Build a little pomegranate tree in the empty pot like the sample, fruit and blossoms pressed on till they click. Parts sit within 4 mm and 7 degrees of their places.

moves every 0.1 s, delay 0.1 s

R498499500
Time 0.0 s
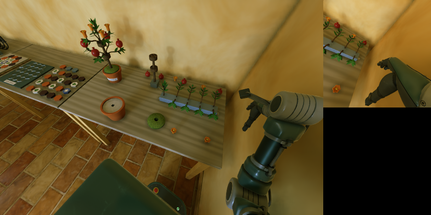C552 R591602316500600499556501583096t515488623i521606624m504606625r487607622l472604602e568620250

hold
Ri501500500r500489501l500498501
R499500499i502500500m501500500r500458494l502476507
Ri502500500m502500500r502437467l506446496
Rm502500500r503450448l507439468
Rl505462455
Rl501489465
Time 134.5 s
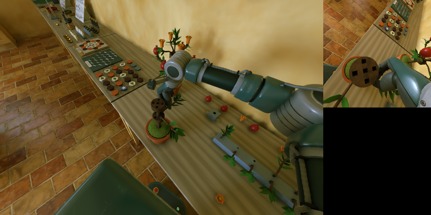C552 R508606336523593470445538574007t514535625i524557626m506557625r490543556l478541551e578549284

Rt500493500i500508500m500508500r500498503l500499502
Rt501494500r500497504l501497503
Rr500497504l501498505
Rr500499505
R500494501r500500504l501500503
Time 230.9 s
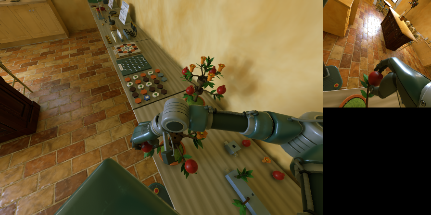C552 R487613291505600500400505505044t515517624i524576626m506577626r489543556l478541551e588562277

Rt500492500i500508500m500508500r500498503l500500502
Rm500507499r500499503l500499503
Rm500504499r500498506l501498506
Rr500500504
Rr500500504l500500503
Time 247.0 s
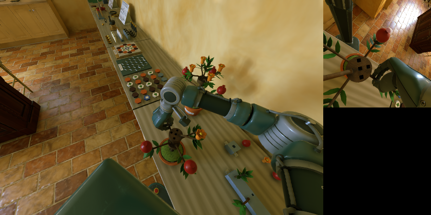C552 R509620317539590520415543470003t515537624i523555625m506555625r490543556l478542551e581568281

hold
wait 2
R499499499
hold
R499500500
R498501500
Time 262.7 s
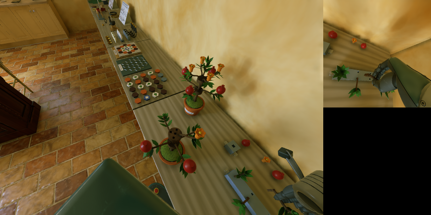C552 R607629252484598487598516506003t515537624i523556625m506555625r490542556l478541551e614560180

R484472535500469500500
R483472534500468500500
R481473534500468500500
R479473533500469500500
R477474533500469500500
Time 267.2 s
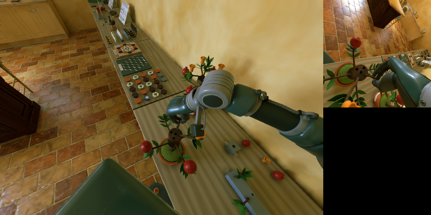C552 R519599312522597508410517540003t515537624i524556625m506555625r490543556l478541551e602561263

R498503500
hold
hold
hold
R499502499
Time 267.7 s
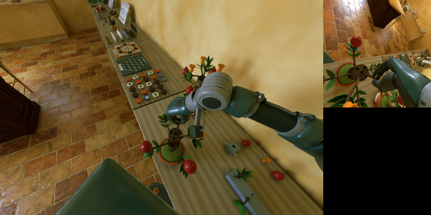C552 R519601312522597508410517540003t515537624i524556625m506555625r490543556l478541551e602562263

R499504500
R498507500
R498507500
R498506499
R498504500
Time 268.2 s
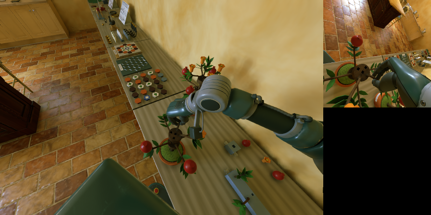C552 R519603312522597508410517540003t515537624i524556625m506555625r490543556l478541551e602564263

R498502500
R498501500
hold
hold
hold
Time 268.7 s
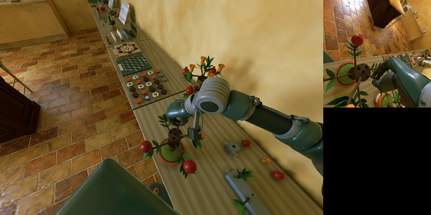C552 R519604312522597508410517540003t515537624i524556625m506555625r490543556l478541551e602564263

Rt501507498i499497499m500497498
Rt499500500i500499500m500499500
Rt500499500i500501500m500501500
Rt500499500i500502500m500502500
Rt500498500i500503500m500502500
Rt500498500i500503500m500503500
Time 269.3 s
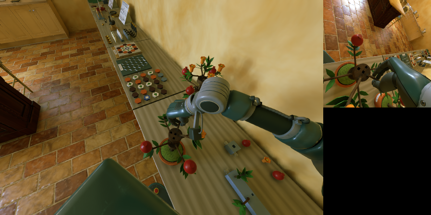C552 R519604312522597508410517540007t515535624i524557626m506557626r490543556l478541551e602564263

Rt500492500i500508500m500509500r500499504l500500502
Rt500487500i500513500m500514500r500499503l500499503
Rt500483500i500517500m500517500r500498507l501498506
Rt500482500i500518500m500518500r500499504l500499503
Rt500484500i500516500m500516500l500500502
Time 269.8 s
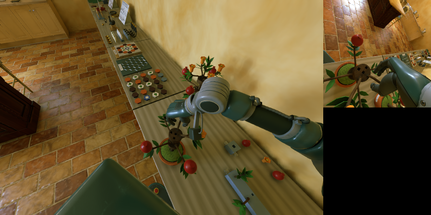C552 R519604312522597508410517540029t515525625i524569626m506569626r490542559l478541553e602564263

Rr500500502l500500502
hold
Rr500500502
Rr500500502l501500502
hold
R499493498
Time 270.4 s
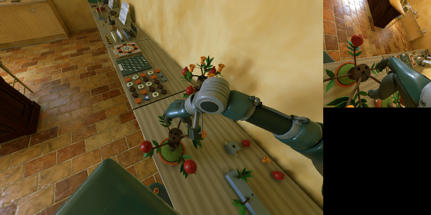C552 R519604312522597508410517540066t515506625i524587626m506587626r490541565l479540559e602564263

R499482497
R512476493
R533479488l500499500
R552485484500503500500
R560491483500508501500
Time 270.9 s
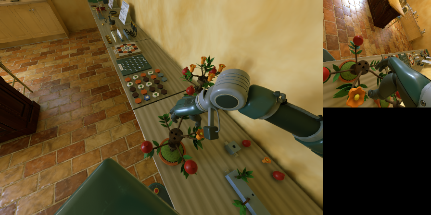C552 R528596308522597508410517540066t515506625i524587626m506587626r490541566l479539559e606560258

R560497485499514502500
R556503490499519503500e520501444
R551513497499522503500e515503449
R547524504499523502500
R545532508500522502500
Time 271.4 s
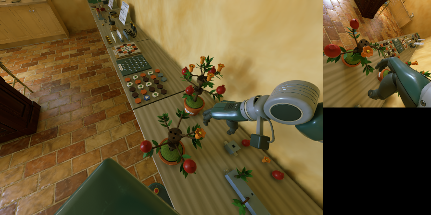C552 R557598304519598501424514564066t515506625i524587626m506587626r490541566l479539559e618561231

R543535510500522503500
R543536510501522503500
R542536510501523502500
R541536510501522502500
R541536510502522502500
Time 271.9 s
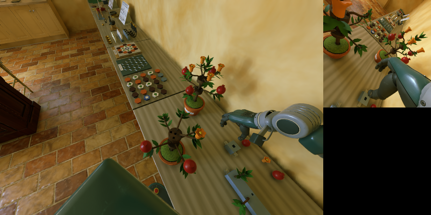C552 R579615308513599495454510588066t515506625i524587626m506587626r490541566l479539559e619567217

R542536510502522502500
R542536509502523502500
R542536510502522502500
R542536510503522502500
R541535510503522502500e496512502
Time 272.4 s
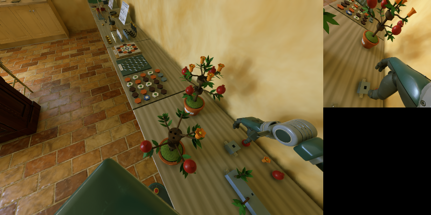C552 R599632313507600494487507599066t515506625i524587626m506587626r490541566l479539559e617574212

R541535509503523502500e496512505
R541535510503523501500
R541536510503522501500
R542535510503521500500
R542536510503520500500
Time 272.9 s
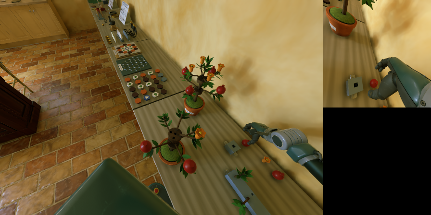C552 R622653318501600497529503596066t515506625i524587626m506587626r490541566l479539559e615582215

R538535509503517500500
R531534508502511500500
R521530506501506499500
R511525504501502499500
R502516502
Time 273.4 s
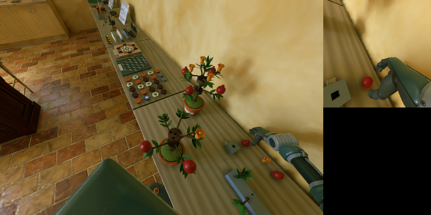C552 R639670322500600500549500587066t515506625i524587626m506587626r490541566l479539559e610590224

R499508500
hold
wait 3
R498498500
R498497501
hold
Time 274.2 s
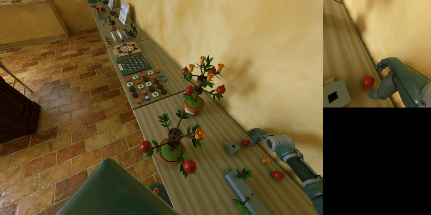C552 R640673322500600500549500587066t515506625i524587626m506587626r490541566l479539559e608593226

hold
hold
R497510497
R497521496
R497526496
R498523498e493507512
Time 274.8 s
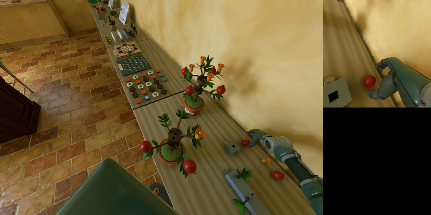C552 R639677322500600500549500587066t515506625i524587626m506587626r490541566l479539559e607594227

R498517499e494505510
R498510500
hold
R499500499
hold
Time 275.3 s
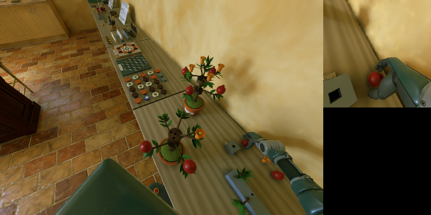C552 R639685321500600500549500587066t515506625i524587626m506587626r490541566l479539559e605597230

hold
hold
Rt500504500i500496500m500495500
hold
Rt500504500i500496500m500495500
Rt500504500i500496500m500495500
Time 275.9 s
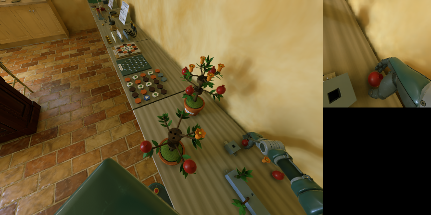C552 R639685321500600500549500587059t515509625i524584626m506583626r490541566l479539559e605597231

Rt500504500i500495500m500495500
Rt500504500i500495500m500495500
Rt500504500i500495500m500494500
Rt500504500i500495500m500494500
Rt500504500i500494500m500494500
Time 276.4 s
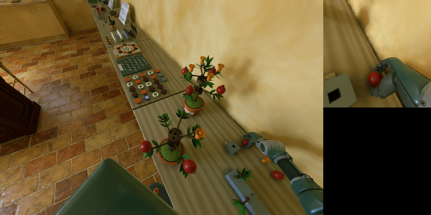C552 R639685321500600500549500587046t515515625i524577626m506575626r490541566l479539559e605597231

Rt500499500i500494500m500499500
Ri500497500
Rt500509499i500497499m500496498
Rt501518497i499494498m500492497r500500497l501501498
Rt502523496i499491498m500489497
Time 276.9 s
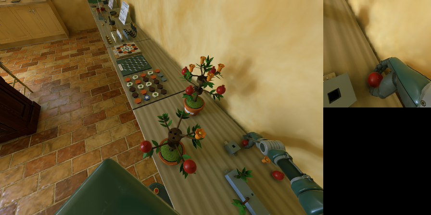C552 R639685321500600500549500587043t515515625i524573626m506572625r490541565l479539559e605597231

Rr500500497l501500497
R498497500t502521496i499490498m500489497r500500497l500500498
R498492500l500500498
R498484499r500500497l500500498
R498484499
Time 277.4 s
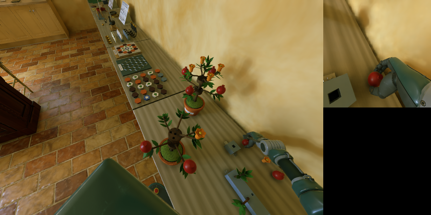C552 R639683321500600500549500587041t515516624i524572625m506572625r490541561l479539555e605597230

R498490499r500501497l500501498
hold
Rr500501498l500501498
hold
R497497499r499501498l500501498
R493489500
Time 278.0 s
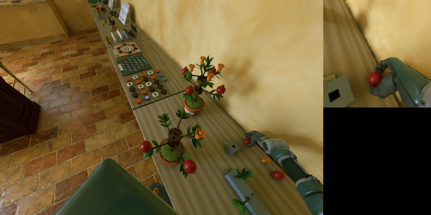C552 R639680321500600500549500587041t515516624i524572625m506572625r490542557l478541552e606595228

R486479502
R472469505
R459464508
R451461510e506491495
R449460510499499501500
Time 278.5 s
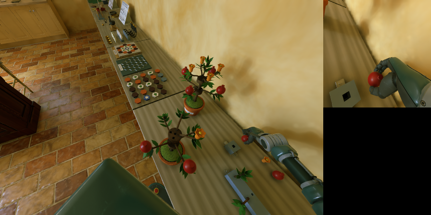C552 R630669323500600500549499587041t515516624i524572625m506572625r490542556l478541551e609593224

R448459511
R448459511
R448459511
R448459510
R448459510499499500500
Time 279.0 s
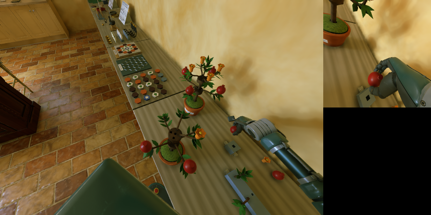C552 R607651328500600500548500588041t515516624i524572625m506572625r490542556l478541551e610590226

R448459511e496492527
R448459511e495491530
R448460511e492492533
R447462510499499500500e489493536
R446462510
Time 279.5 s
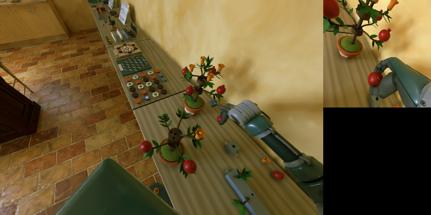C552 R582631333500600500548501588041t515516624i524572625m506572625r490542556l478541551e608587239

R445463509
R444464509500499500500
R443466508
R442469508e471487543
R440471507e472474543
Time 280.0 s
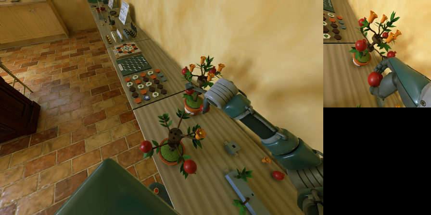C552 R552610339500600499546501589041t515516624i524572625m506572625r490542556l478541551e598583260

R439474507499499500500e473456543
R438477504e472448540
R438480500e468452535
R440488491e465462529
R445498483e469464522
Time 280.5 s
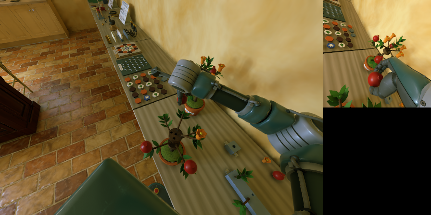C552 R525599341500600498545502589041t515516624i524572625m506572625r490542556l478541551e583563280

R460513478500499500500e479478513
R476523479e489496506
R489526485e495510502
R496522492e499511500
R499512497
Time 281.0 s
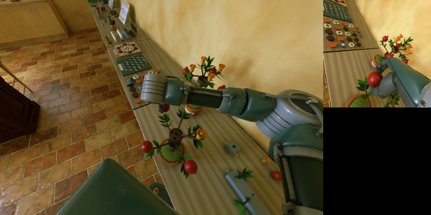C552 R505604333500600499545501589041t515516624i524572625m506572625r490542556l478541551e573555287

R499505499
hold
hold
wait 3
R500500498
hold
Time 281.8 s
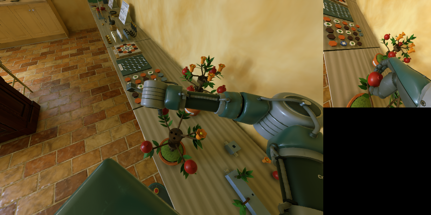C552 R504607332500600498545501589041t515516624i524572625m506572625r490542556l478541551e573557287

R500500498
hold
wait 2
R500501499
R500502500
R500503500
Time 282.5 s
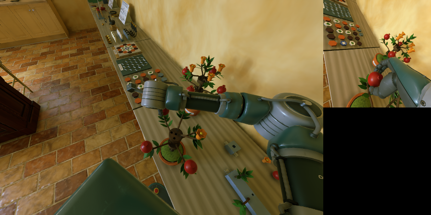C552 R505608332500600498545501589041t515516624i524572625m506572625r490542556l478541551e573557287

R499503499
R499504499
R499505499
R499505499
R499505499
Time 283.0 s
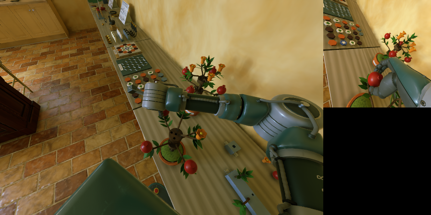C552 R505610332500600498545502589041t515516624i524572625m506572625r490542556l478541551e573558286

hold
hold
hold
R499503499
R499505499
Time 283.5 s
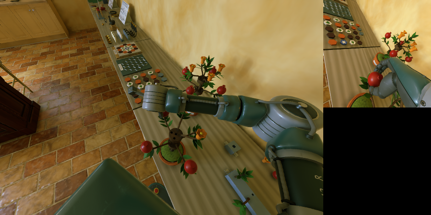C552 R505611332500600498545501589041t515516624i524572625m506572625r490542556l478541551e573559286

R499507499
R499507499
R499507498
R500506498
hold
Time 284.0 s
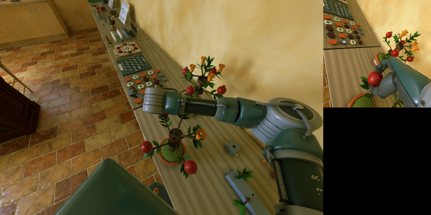C552 R505614332500600499545501589040t516517624i524573625m506572625r490542556l478541551e573561286

hold
R501501497
R501498497i498488498r500501500
hold
R500499498
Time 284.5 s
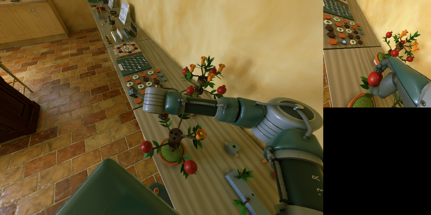C552 R505613332500600499545501589040t516517624i524573625m506572625r490542556l478541551e573561286

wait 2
Rt500515498i499491499m500492498
Rt500505499i500497499m500497499
Rt500499500i500501500m500501500
Rt500499500m500501500
Rt500499500i500502500m500502500
Rt500498500i500502500m500502500
Rt500495500i500507500m500507500r500499501l500499501
Rt499493500i499509500m500510500r500499502l501498503
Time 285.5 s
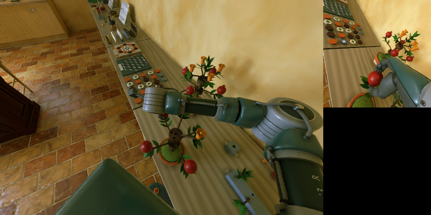C552 R505613332500600498545502589047t516514624i524576626m506575625r490543556l478541551e573561286

Rt499496500r500498506l501498505
Rr500499504
hold
Rr500498503l500500502
R499498499r500498503
R500488498r500499503l500500502
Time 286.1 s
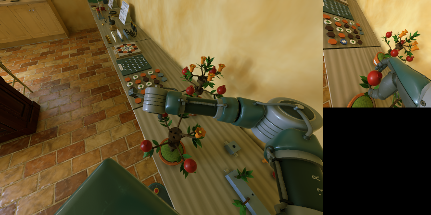C552 R505613332500600498545501589061t515509624i523584626m506584625r490540563l478539557e573561286

R503475497
R512463490r500501501l501500502e514480494
R524457482r500501501
R538461475500502500500r500501501
R549472474499505500500e542457469
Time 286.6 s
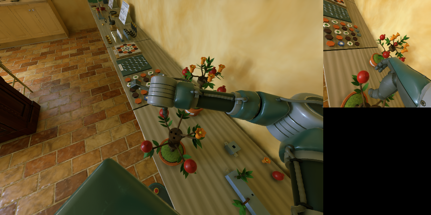C552 R510601328500600499545501589061t515509624i523584626m506584625r490540565l479539559e579555284

R556489480499508499500e543458464
R559502487500511499500e540478462
R557517490500512500500e536506464
R556525492500513500500e535514463
R554529491500513500500e530516464
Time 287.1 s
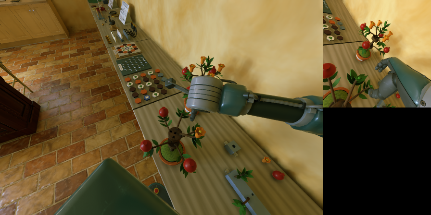C552 R540597320500600499559501581061t515509624i523584626m506584625r490540566l479539559e599543267

R553530490500513500500
R551531489500513499500
R551533489500513499500
R550533489500513499500
R551532489500513500500
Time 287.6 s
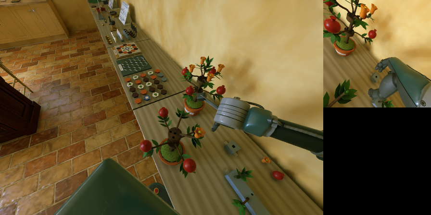C552 R567614315499600499576501566061t515509624i523584626m506584625r490540566l479539559e612552249

R551532488500514500500
R551532488500513499500
R550533488500513499500
R550533489501513499500
R551533489501513499500e505510476
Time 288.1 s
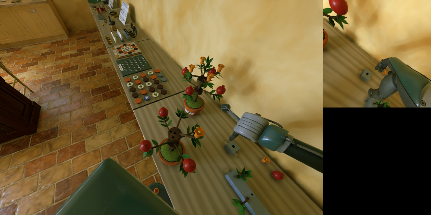C552 R593631309499600499589501546061t515509624i523584626m506584625r490540566l479539559e617561233

R551532488500513499500e503509481
R551532488500513500500e502508484
R550532488500513500500e500511489
R550532488501513499500e499512493
R550532489501513499500e498513497
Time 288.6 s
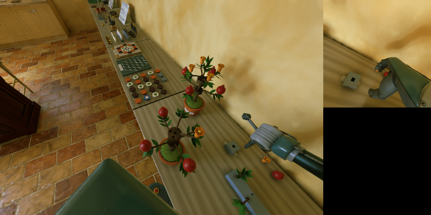C552 R620647303499600499597501525061t515509624i523584626m506584625r490540566l479539559e618566224

R551532489501513499500e498511499
R551532489500512499500
R551532488500510499500
R549532489500507499500
R541531490500504499500
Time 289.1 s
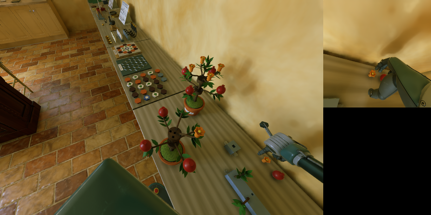C552 R646664297499600499600501505061t515509624i523584626m506584625r490540566l479539559e617572224

R531529493
R517525496e493514512
R506520499501500500500e494511511
R500511500
hold
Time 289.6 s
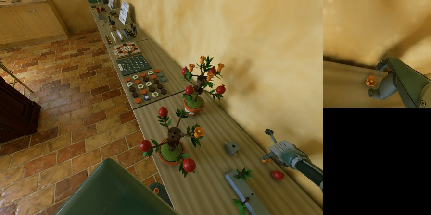C552 R658677295499600500600501503061t515509624i523584626m506584625r490540566l479539559e614579229

R498499500
hold
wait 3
R498498500
hold
hold
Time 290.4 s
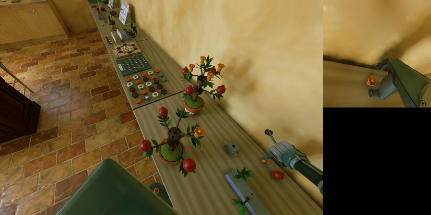C552 R658677295499600500600501503061t515509624i523584626m506584625r490540566l479539559e613580229

R498499500
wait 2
Rt500506500i500496500m500495500
hold
Ri500495500
Rt500504500i500498500m500498500
Rt500501500
